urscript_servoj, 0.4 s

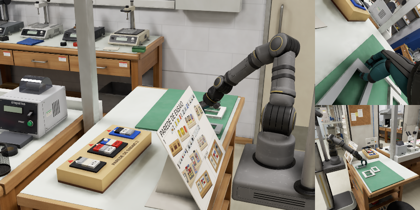R joints 95 32 55 121 7 15 -58, 404 -233 30, -1 -1 -100, 100 2 -1, 18, tips 13 23 104, 17 54 105, 3 54 105. Torso joints 585. Base. Camera 12 1375 793, 31 -87 -38, -94 -33 0
servoj([1.6594, 0.5665, 0.9602, 2.1074, 0.1177, 0.2557, -1.0151])
rq_move(196)
set_thumb([0.013, 0.023, 0.104])
set_index([0.017, 0.054, 0.105])
set_middle([0.003, 0.054, 0.105])
set_torso([0.585])
set_base([0.000, 0.000, 0.0000])

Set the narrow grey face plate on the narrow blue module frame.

servoj([1.6691, 0.5510, 0.9730, 2.1051, 0.1244, 0.2712, -1.0106])
rq_move(244)
set_thumb([0.015, 0.041, 0.098])
set_index([0.017, 0.042, 0.102])
set_middle([0.004, 0.048, 0.103])
